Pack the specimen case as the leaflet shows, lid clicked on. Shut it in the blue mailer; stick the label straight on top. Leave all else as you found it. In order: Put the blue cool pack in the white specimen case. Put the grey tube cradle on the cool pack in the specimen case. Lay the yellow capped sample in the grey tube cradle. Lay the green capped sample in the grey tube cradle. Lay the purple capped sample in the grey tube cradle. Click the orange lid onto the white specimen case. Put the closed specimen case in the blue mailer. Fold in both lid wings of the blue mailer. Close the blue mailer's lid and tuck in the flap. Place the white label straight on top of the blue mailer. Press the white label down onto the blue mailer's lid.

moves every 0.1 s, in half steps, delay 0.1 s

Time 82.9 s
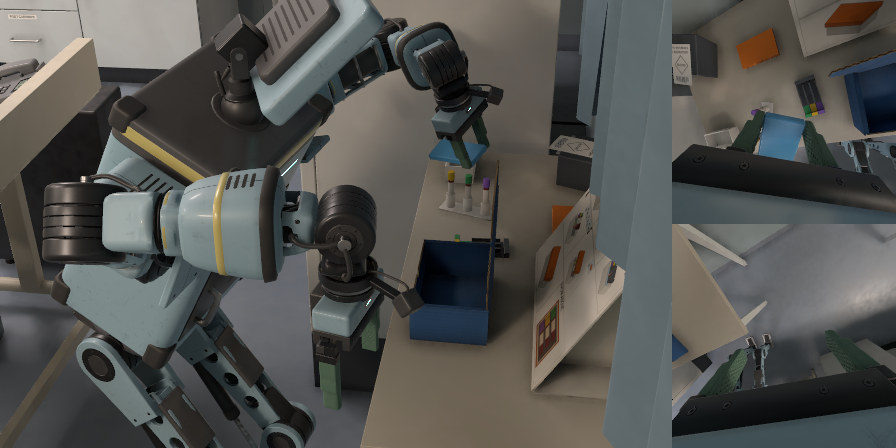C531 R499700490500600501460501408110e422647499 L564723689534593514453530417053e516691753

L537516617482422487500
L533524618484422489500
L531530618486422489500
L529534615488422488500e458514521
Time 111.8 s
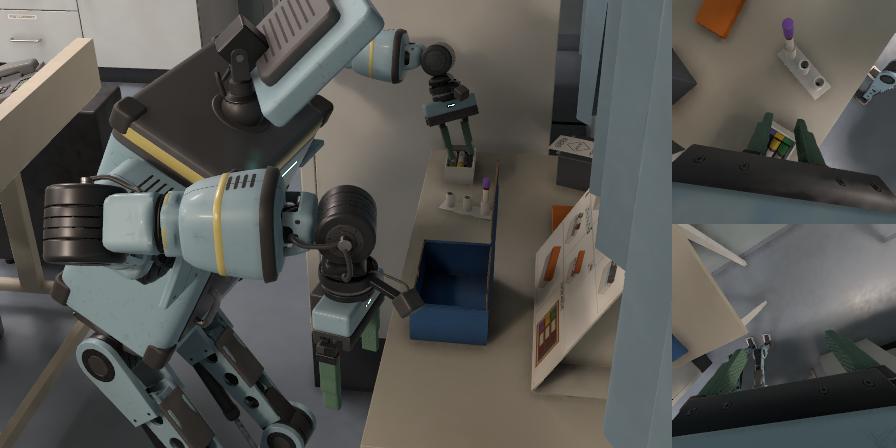C531 R499700490500600501460501408110e422647499 L561750736527588460405519477031e469701766

L513482439430474491500e473552493
L513482441432478493500e477552492
L515492444446482496500e489544492
L516500448460488499500e501540492
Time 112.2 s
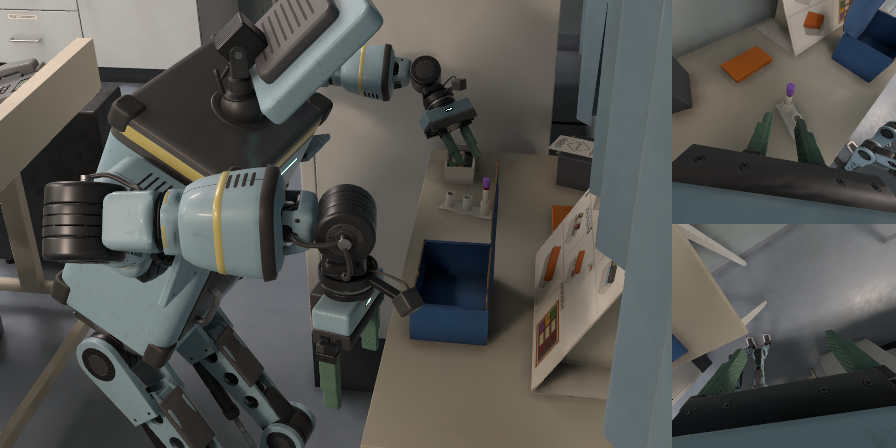C531 R499700490499600501460500408110e422647499 L564747723542558430412506453031e464712765

L512500468478494500500e505524495
Le504506499
hold
hold
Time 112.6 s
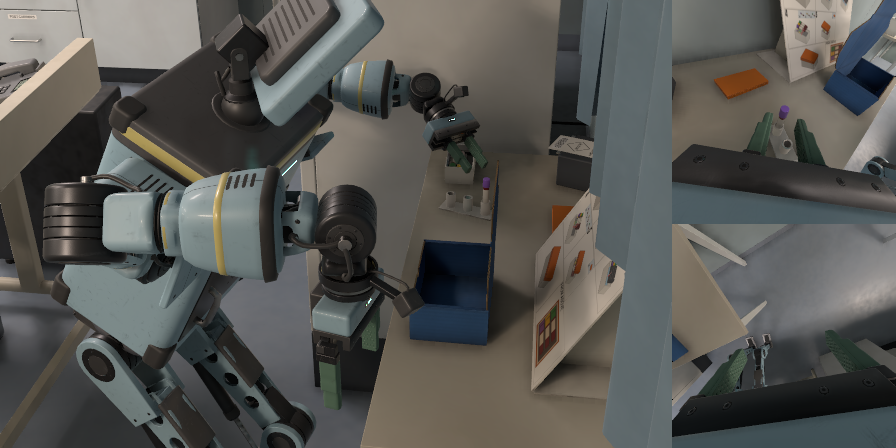C531 R499700490500600501460501408110e422647499 L566747717545547424414500449031e465714764

L500500500
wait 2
L512512480500502498500
L521522461
L524524460500502500500
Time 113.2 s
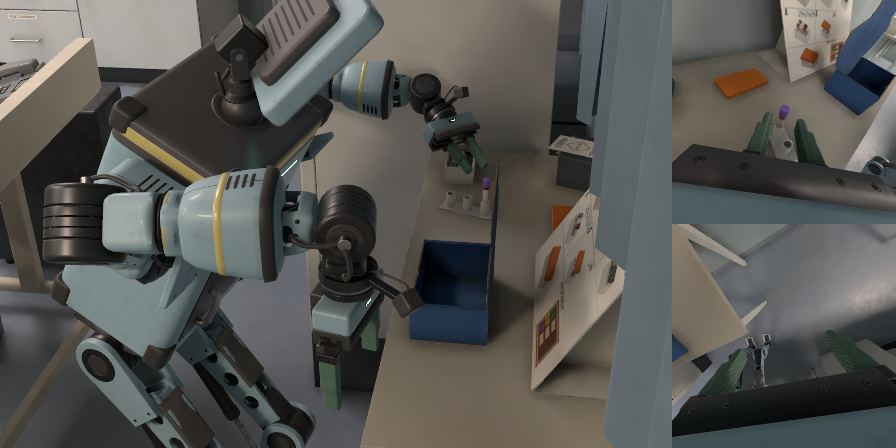C531 R498700490500600501460501408110e422647499 L568749714545547424414501449031e468714764

L518520469
L509510483
L503502494
hold
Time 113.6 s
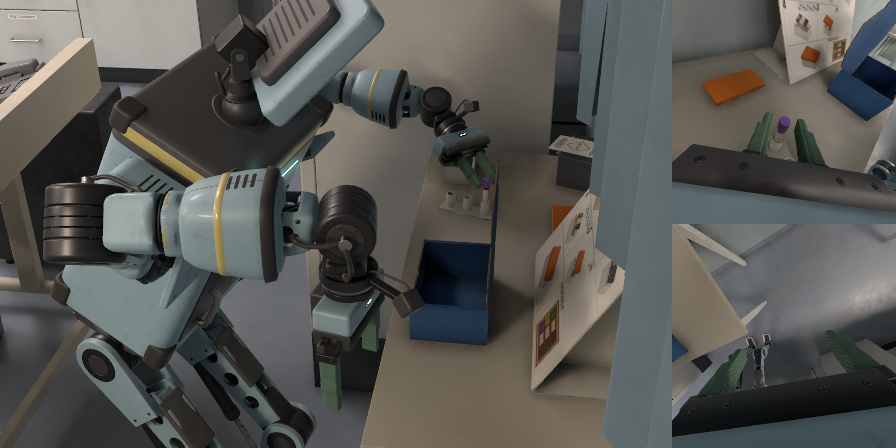C531 R499700490500600501460501408110e422647499 L571752708544547424413500450031e472714764

hold
L500500500500500500482
hold
hold
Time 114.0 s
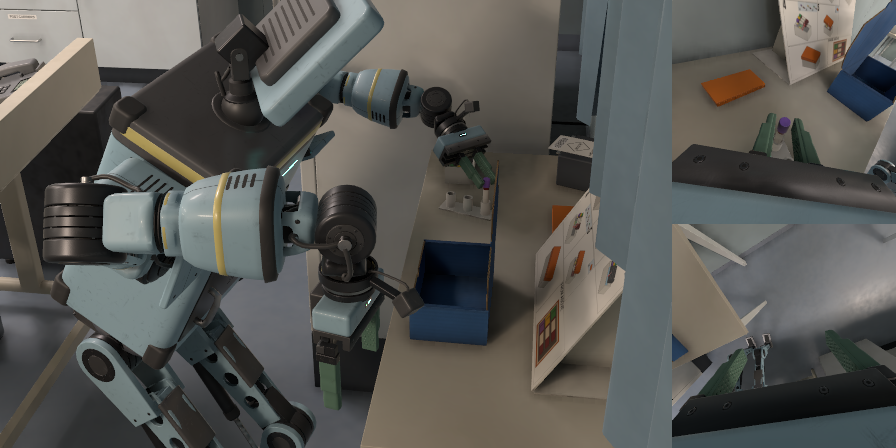C531 R499700490500600501460501408110e422647499 L571752708544547424413500450014e472714764

hold
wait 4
L500466502
L499434504504502501500
L497428518524506500500
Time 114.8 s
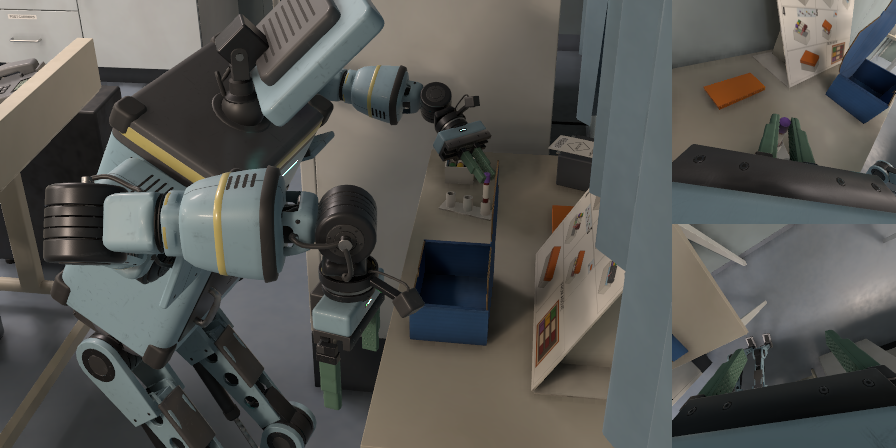C531 R499700490500600501460501408110e422647499 L571745709544548424413501450014e471712765

L498442534545512500500
L496470546557516502500
L494496554562520505500e530468502
L491510559564524508500
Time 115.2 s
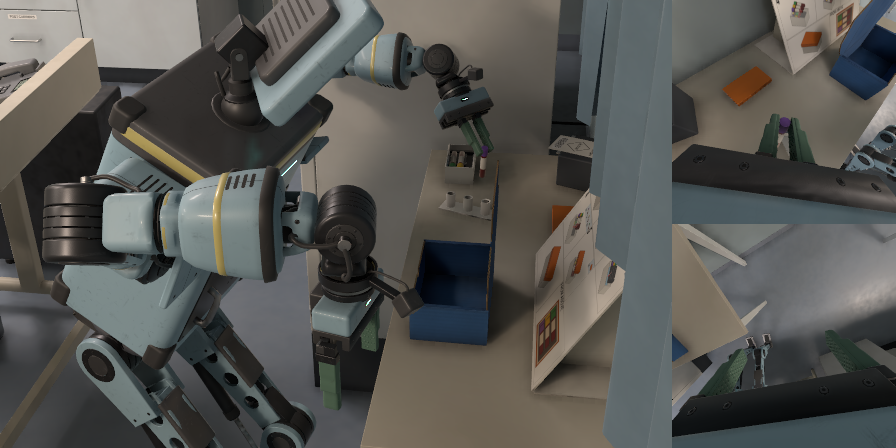C531 R499700490500600501460501408110e422647499 L570738718535575444408516464014e476702766

L490518565563526510500
L489526571563528512500
L488532575561530513500
L489542581558532519500
